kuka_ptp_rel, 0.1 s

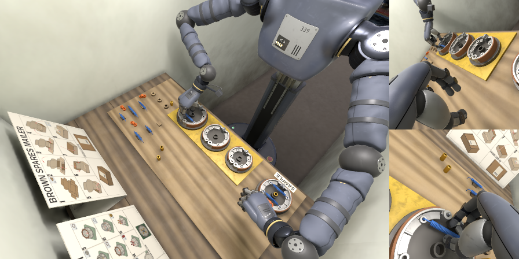R joints 41 55 -83 124 7 -72 84, 434 -197 69, 6 -3 -100, 100 -4 6, 7, tips 15 31 124, 15 63 125, 7 44 71, -10 41 63, -22 40 57. L joints 55 33 -41 46 98 -103 -113, 565 272 144, 1 -24 -97, 44 87 -21, 31, tips 15 -24 124, 24 -70 125, 7 -70 126, -10 -40 66, -22 -39 60. Torso joints 786. Base. Camera 806 240 800, -39 -40 -83, -75 66 3

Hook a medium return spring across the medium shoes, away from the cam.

R: PTP_REL {A1 2.25, A2 0.46, A3 0.60, A4 -0.85, A5 3.31, A6 0.89, A7 -1.60}
R: GRIP(7.3)
R: SET_little({little_x 0.0, little_y -0.3, little_z 1.2})
L: PTP_REL {A1 0.09, A2 -0.12, A3 -0.05, A4 -0.27, A5 -0.06, A6 -0.01, A7 -0.12}
L: GRIP(31.2)
